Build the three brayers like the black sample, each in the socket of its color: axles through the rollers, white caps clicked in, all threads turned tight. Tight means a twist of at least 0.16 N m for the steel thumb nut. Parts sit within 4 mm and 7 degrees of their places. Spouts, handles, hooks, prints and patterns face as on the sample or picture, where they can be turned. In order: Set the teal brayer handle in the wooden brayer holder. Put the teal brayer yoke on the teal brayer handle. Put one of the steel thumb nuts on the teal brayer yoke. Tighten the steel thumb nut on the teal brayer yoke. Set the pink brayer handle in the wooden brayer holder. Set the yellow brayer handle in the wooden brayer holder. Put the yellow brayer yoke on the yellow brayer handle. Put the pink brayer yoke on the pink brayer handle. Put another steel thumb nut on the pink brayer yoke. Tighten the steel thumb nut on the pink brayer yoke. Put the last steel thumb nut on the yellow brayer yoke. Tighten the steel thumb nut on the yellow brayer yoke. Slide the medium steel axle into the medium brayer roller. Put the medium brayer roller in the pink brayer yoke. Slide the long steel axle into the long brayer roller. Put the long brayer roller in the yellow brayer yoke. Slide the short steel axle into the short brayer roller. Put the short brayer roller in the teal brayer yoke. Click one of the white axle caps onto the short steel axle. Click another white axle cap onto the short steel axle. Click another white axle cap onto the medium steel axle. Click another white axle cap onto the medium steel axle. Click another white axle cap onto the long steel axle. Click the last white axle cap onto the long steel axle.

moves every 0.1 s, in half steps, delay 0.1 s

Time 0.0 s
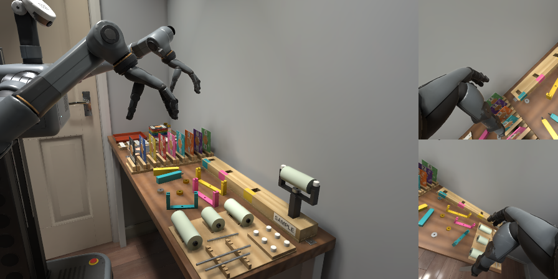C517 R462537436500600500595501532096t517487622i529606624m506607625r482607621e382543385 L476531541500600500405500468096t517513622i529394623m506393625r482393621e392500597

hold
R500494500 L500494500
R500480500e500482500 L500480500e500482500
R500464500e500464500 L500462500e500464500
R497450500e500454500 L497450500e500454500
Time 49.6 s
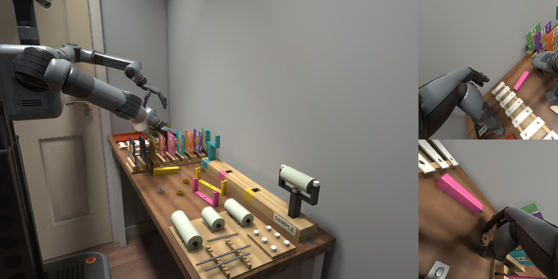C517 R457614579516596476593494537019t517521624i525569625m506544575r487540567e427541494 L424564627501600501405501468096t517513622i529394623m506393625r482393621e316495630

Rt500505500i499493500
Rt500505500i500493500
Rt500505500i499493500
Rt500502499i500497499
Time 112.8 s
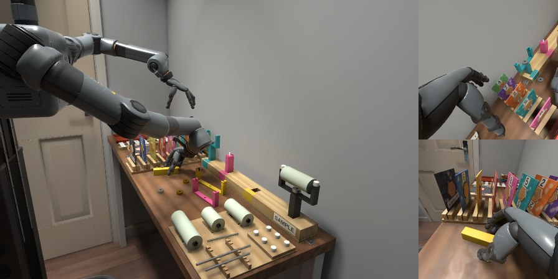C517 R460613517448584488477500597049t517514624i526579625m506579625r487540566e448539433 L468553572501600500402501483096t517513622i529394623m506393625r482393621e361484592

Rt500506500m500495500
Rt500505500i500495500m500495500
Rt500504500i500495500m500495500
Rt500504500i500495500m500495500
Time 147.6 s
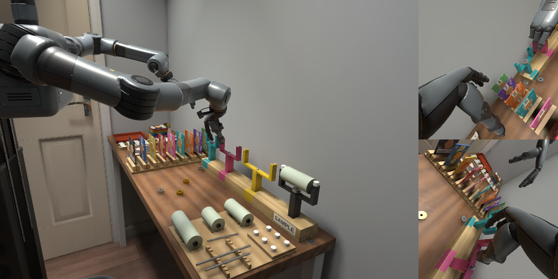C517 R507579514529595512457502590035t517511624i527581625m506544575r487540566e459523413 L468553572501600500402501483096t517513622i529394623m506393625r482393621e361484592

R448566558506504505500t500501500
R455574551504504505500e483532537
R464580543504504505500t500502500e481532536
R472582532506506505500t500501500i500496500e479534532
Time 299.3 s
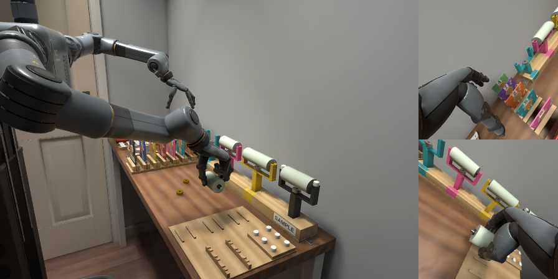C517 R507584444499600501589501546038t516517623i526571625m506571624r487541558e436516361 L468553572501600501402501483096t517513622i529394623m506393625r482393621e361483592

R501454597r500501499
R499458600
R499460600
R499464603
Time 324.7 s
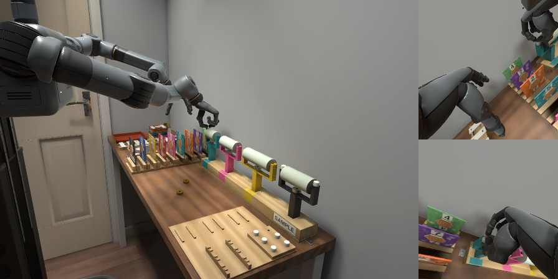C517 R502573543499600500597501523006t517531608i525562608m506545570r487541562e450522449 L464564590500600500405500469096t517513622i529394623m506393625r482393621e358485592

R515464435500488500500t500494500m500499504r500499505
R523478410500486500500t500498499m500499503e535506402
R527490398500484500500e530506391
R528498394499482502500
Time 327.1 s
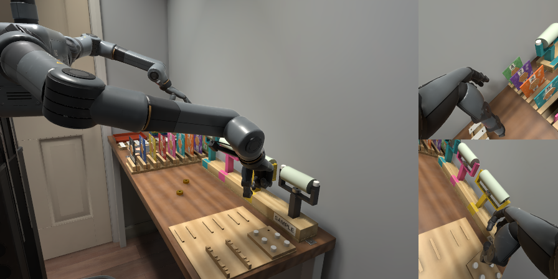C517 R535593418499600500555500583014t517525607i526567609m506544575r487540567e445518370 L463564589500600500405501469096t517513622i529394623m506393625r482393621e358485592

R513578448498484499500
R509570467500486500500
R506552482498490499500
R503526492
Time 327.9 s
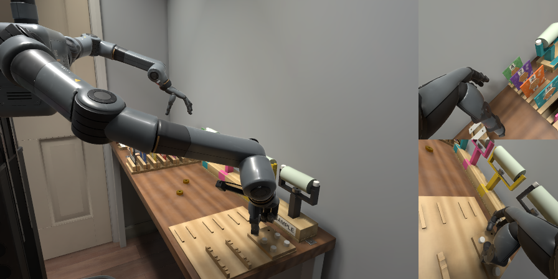C517 R538609409500600500546500589014t517525607i526567609m506544575r487540567e448526381 L463564589500600500405501468096t517513622i529394623m506393625r482393621e358485592

R499504502
R497510500500500503500
R498518499
R500524500
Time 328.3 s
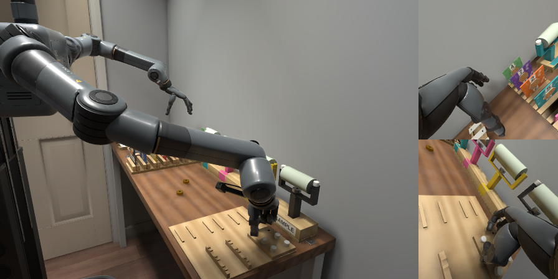C517 R537611409498600500546501589014t517525607i526567609m506544575r487540567e449527384 L463564589500600500405500469096t517513622i529394623m506393625r482393621e358485592

R500522500
R500516500
R500508500
hold
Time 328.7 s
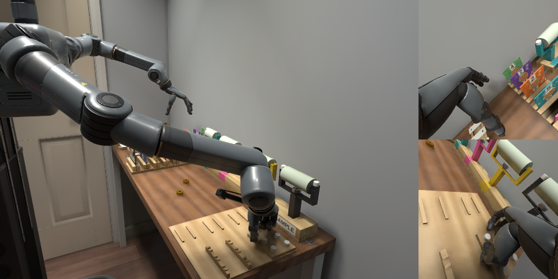C517 R537615409499600500546501589014t517525607i526567609m506544575r487540567e450529387 L464564589500600500405500469096t517513622i529394623m506393625r482393621e358485592

hold
Rt500504500i500496500
Rt500505500i500495500
hold
Ri500495500
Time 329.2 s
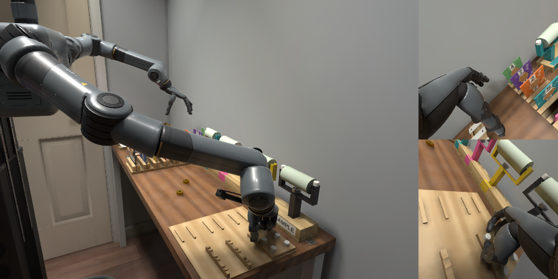C517 R537615409499600500546501589008t517529607i525563609m506544575r487540567e450529387 L464564589500600500405500469096t517513622i529394623m506393625r482393621e358485592

Ri500495500
Rt500501500i500495500
Rt500502500i500495500
Rt500503500i500499500
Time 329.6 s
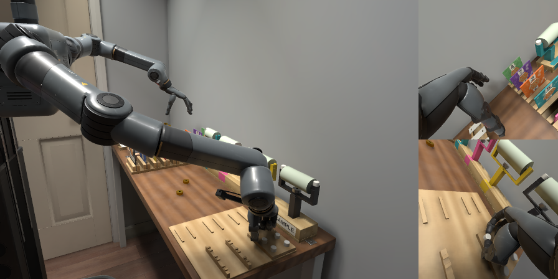C517 R537615409499600500546501589004t517531608i525558609m506544575r487540567e450529387 L463564589500600500405500469096t517513622i529394623m506393625r482393621e358485592

Rt500501499i500498499
Rt501503498i500496497m500500497r500500497
Rt501506497i499493496
Rm500500497r500500497
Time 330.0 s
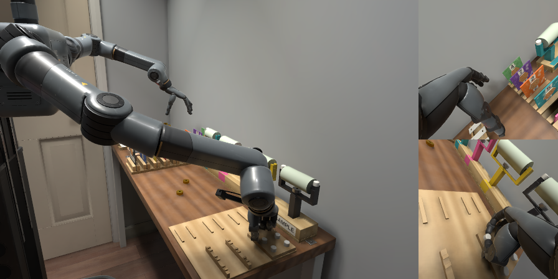C517 R537615409499600500546501589003t517531607i525557609m506544573r487540565e450529387 L463564589500600500405500468096t517513622i529394623m506393625r482393621e358485592

Rt501507498i499492497m500500497r500500497
Ri499492496m500500497r500500497
Rm500500497r500500497
Rm500500497r500500497
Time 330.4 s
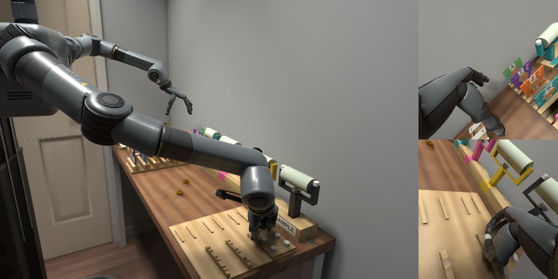C517 R537615410499600500546501589002t517532607i525557609m506544569r487540561e450529387 L463564589500600500405500468096t517513622i529394623m506393625r482393621e358485592

hold
Rm500500497r500501497
hold
R500496500m500500497
R500488500r500501499
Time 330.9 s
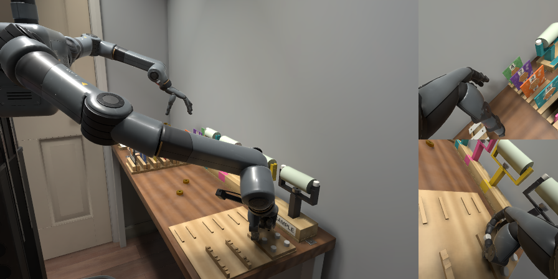C517 R537615410499600500546501589002t517532607i525557609m506544566r487541558e450529387 L463564589500600500405500468096t517513622i529394623m506393625r482393621e358485592

R499470504500502500500e494482468
R497452510500506500500
R494434525500510500500
R488424543500516500500
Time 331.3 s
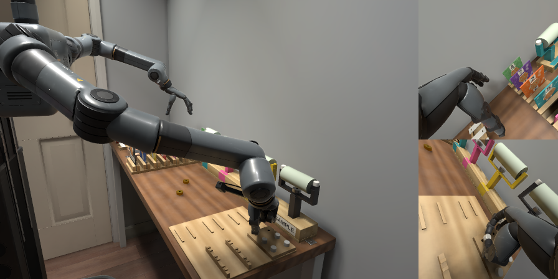C517 R537607411499600500549501587002t517532607i525557609m506544564r487542557e447524377 L464564589500600500405500469096t517513622i529394623m506393625r482393621e358485592

R485422561500518500500
R483430574502518501500
R482436583502520501500
R481444587502520501500
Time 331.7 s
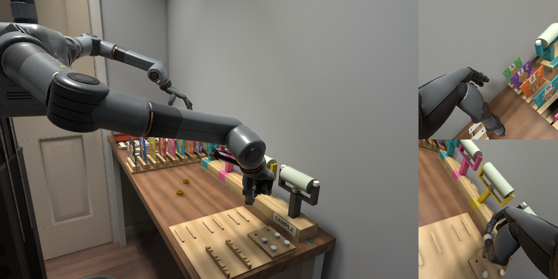C517 R534591424499600500560501580002t517532607i525557609m506544564r487542557e445515369 L463564589500600500405500469096t517513622i529394623m506393625r482393621e358485592

R481450590500520500500e509478501
R480454592500520500500
R479456594502520501500
R479460596502520501500
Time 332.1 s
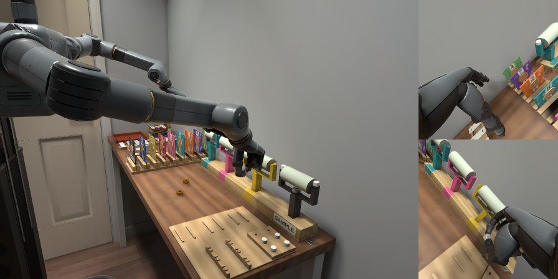C517 R530581444498600499571501571002t517532607i525557609m506544564r487542557e447513371 L463564589500600500405500469096t517513622i529394623m506393625r482393621e358485592

R481464597501520498500
R481466597501520498500
R478470598500520500500
R478472598500520500500
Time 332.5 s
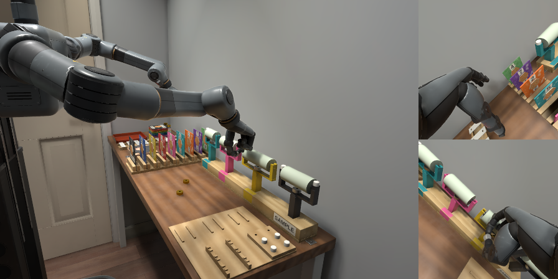C517 R525573464499600500580501559002t517532607i525557609m506544564r487542557e452517380 L463564589500600500405500468096t517513622i529394623m506393625r482393621e358485592

R477474600500520500500
R477478600500518500500e529508573
R479482601500518500500
R479482601500520500500
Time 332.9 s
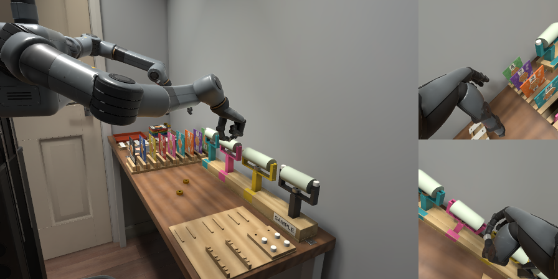C517 R520568486499600500588501547002t517532607i525557609m506544564r487542557e458519396 L463564589500600500405501468096t517513622i529394623m506393625r482393621e358485592

R477488602500520500500
R477492602501518498500
R478504598501518498500
R479516594500520500500e498500598
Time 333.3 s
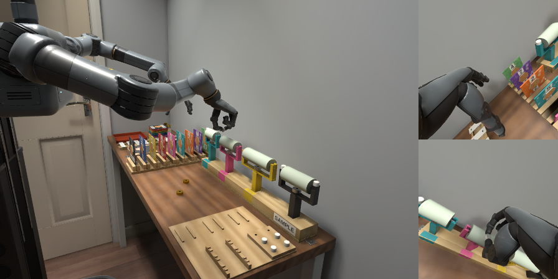C517 R516566508499600501594501534002t517532607i525557609m506544564r487542557e460521416 L463564589500600500405500468096t517513622i529394623m506393625r482393621e358485592

R482526576500518500500
R487532555500512497500
R492532531501508498500
R498520513
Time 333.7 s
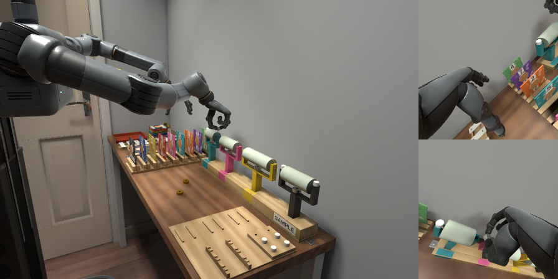C517 R512572522499600500597501523002t517532607i525557609m506544564r487542557e457522431 L463564590500600500405500468096t517513622i529394623m506393625r482393621e358485592

R499510502
R500504500500500500500
hold
hold
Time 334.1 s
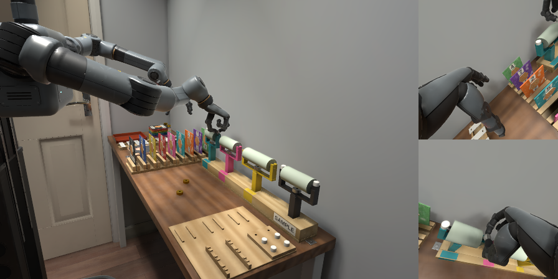C517 R512574523499600501598501522002t517532607i525557609m506544564r487542557e457523432 L464564589500600500405500469096t517513622i529394623m506393625r482393621e358485592

hold
R501500498
R502504497
R503508500
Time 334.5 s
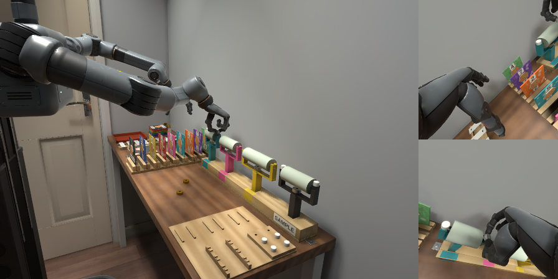C517 R512574523499600501598501522002t517532607i525557609m506544564r487542557e457523431 L463564589500600500405500469096t517513622i529394623m506393625r482393621e358485592

R502512501
R500510500
R500508500
R500506500
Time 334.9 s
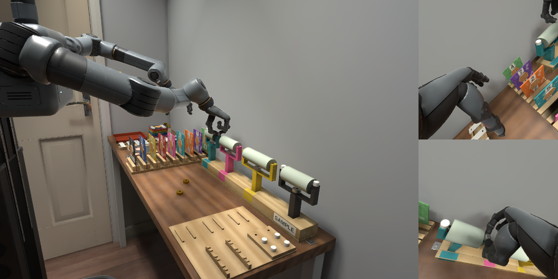C517 R513576523499600500598501522002t517532607i525557609m506544564r487542557e456524432 L463564589500600500405500469096t517513622i529394623m506393625r482393621e358485592

hold
hold
hold
hold
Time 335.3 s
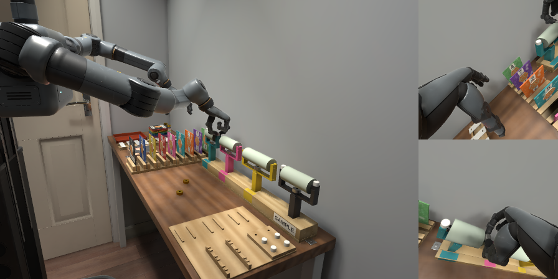C517 R513576523499600501598501522002t517532607i525557609m506544564r487542557e456524432 L463564589500600500405501469096t517513622i529394623m506393625r482393621e358485592

Rt502505498i499493496m500501499r500501499
Rt501502500i500498499m500501500r500501500
Rt500499500i500501500m500499500r500499500
Rt500499500i500502500m500499501r500499501
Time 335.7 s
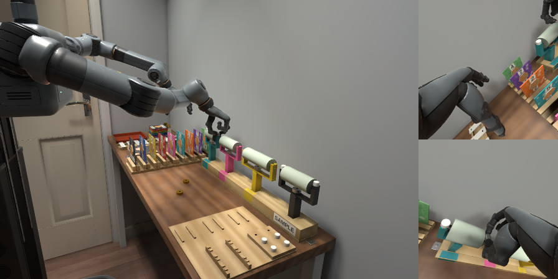C517 R513576523499600501597501522003t517532607i525557609m506545564r486543557e456524432 L463564589500600500405500469096t517513622i529394623m506393625r482393621e358485592

Rt500498500i500502500
Rt500497500i500503500
Rt500496500i500504500
Ri500504500m500500501r500500501
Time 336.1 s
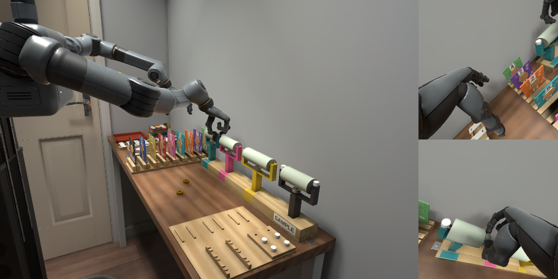C517 R512577523499600501597501522006t516529607i525560609m506544564r487542558e456524432 L463564589500600500405500469096t517513622i529394623m506393625r482393621e358485592

Rt501500500i500503500m500500505r500499504
Rt501502500i500502500m500500506r500499505
Rm500500506r500499506
Rm500500506r500499505
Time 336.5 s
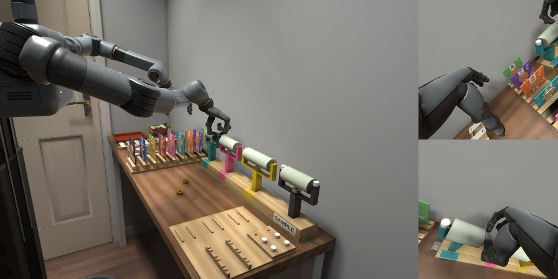C517 R512577523499600501597501522009t517528607i525563609m506544569r487541562e456524432 L463564589500600500405500469096t517513622i529394623m506393625r482393621e358485592

R500498500r500500504
R500492500
R498486499
R500484497m500500501
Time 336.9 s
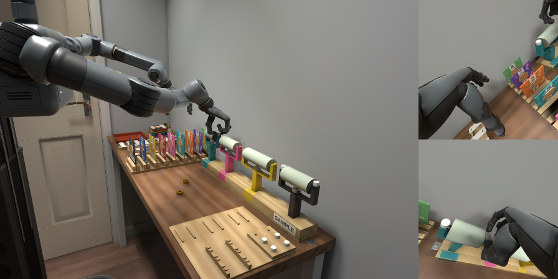C517 R513576523499600501598501522008t517529607i525564609m506544574r487540566e457524432 L463564589500600500405500468096t517513622i529394623m506393625r482393621e358485592

R501486498498498499500
R500490500
R500496500
hold
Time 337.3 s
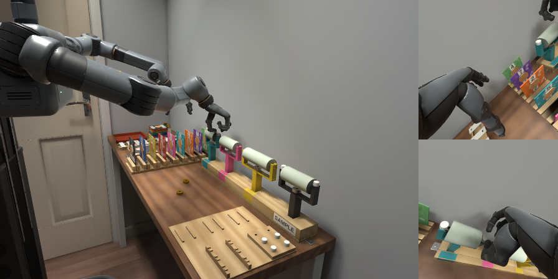C517 R512573523500600500597500523008t517529607i525564609m506544575r487541566e457523432 L463564589500600500405500469096t517513622i529394623m506393625r482393621e358485592

hold
Rt500502501i500497500
Rt500504501i500495500
hold
Rt500503500i500495500
